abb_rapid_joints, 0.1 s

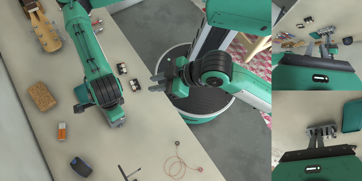R joints 65 64 -64 105 80 -96 -97, 554 -391 50, 0 0 -100, -71 -71 0, 7. L joints 71 -2 -69 98 -112 70 6, 461 -271 170, 4 -69 -72, 100 5 1, 26. Torso joints 541. Camera 760 -269 796, -39 -8 -92, -24 97 2
T_ROB_R: MoveAbsJ [64.7,63.8,-63.6,104.9,80.1,-95.7,-96.9], vmax, fine, tool0;
T_ROB_R: g_MoveTo 7.1;
T_ROB_L: MoveAbsJ [71.3,-2.2,-68.5,98.4,-111.9,70.2,6.0], vmax, fine, tool0;
T_ROB_L: g_MoveTo 26.0;
Set_torso [541.0];

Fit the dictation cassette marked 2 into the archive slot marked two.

T_ROB_R: MoveAbsJ [64.3,63.6,-63.8,104.5,79.9,-95.3,-97.1], vmax, fine, tool0;
T_ROB_R: g_MoveTo 22.1;
T_ROB_L: MoveAbsJ [71.3,-2.2,-68.5,98.3,-111.9,70.2,6.0], vmax, fine, tool0;
